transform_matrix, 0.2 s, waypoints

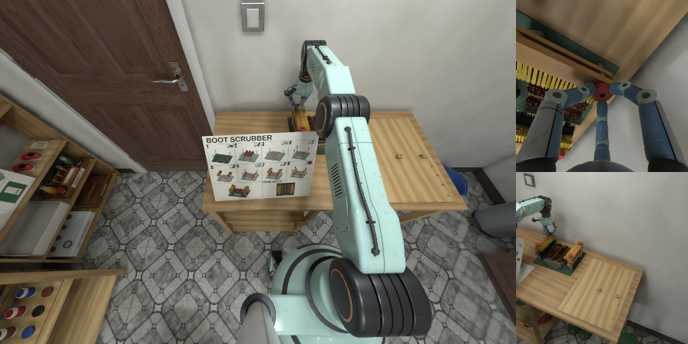R 724 13 147, 9 0 -100, 100 3 9, 25, tips 0 -19 146, 18 11 147, -18 11 147. Base. Head 0 62. Camera 34 210 741, 47 0 -88, 0 -100 0
matrix: -0.033 0.996 0.088 0.724 0.999 0.033 0.001 0.013 -0.002 0.088 -0.996 0.147; gripper: 0.025; thumb: 0.000 -0.019 0.146; index: 0.018 0.011 0.147; middle: -0.018 0.011 0.147
base: 0.000 0.000 0.000
head: 0.001 1.082

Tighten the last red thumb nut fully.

matrix: 0.461 0.883 0.088 0.725 0.887 -0.463 0.000 0.014 0.041 0.078 -0.996 0.146; gripper: 0.010; thumb: 0.000 -0.013 0.144; index: 0.010 0.007 0.144; middle: -0.012 0.007 0.144
